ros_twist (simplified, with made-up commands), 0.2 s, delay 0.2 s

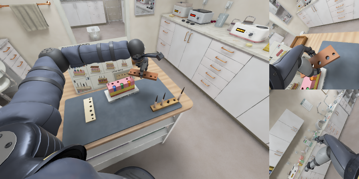R 375 -474 523, 98 -20 0, -20 -97 -11, 96, tips 15 -12 123, 21 106 124, 4 106 125, -13 107 122, -28 104 102. L 601 197 171, 0 0 -100, -99 -11 0, 48, tips 15 -13 125, 24 -76 125, 6 -76 125, -10 -43 56, -22 -42 51. Base. Head 25 47. Camera 123 33 558, 62 29 -73, 42 -91 0

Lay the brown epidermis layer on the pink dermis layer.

right_twist: {linear: {x: 0.000, y: 0.000, z: 0.000}, angular: {x: 0.00, y: 0.00, z: 0.00}}
right_gripper: {position: 0.096}
right_thumb: {thumb_x: 0.000, thumb_y: 0.000, thumb_z: 0.000}
right_index: {index_x: 0.000, index_y: 0.000, index_z: 0.000}
right_middle: {middle_x: 0.000, middle_y: 0.000, middle_z: 0.000}
right_ring: {ring_x: 0.000, ring_y: 0.000, ring_z: 0.000}
right_little: {little_x: 0.000, little_y: 0.000, little_z: 0.000}
left_twist: {linear: {x: -0.053, y: 0.037, z: 0.006}, angular: {x: -0.05, y: 0.01, z: -0.75}}
left_gripper: {position: 0.033}
left_thumb: {thumb_x: 0.000, thumb_y: 0.000, thumb_z: 0.000}
left_index: {index_x: 0.000, index_y: 0.000, index_z: 0.000}
left_middle: {middle_x: 0.000, middle_y: 0.000, middle_z: 0.000}
left_ring: {ring_x: 0.000, ring_y: 0.000, ring_z: 0.000}
left_little: {little_x: 0.000, little_y: 0.000, little_z: 0.000}
cmd_vel: {linear: {x: 0.000, y: 0.000}, angular: {z: 0.00}}
head: {pan: 0.00, tilt: 0.00}
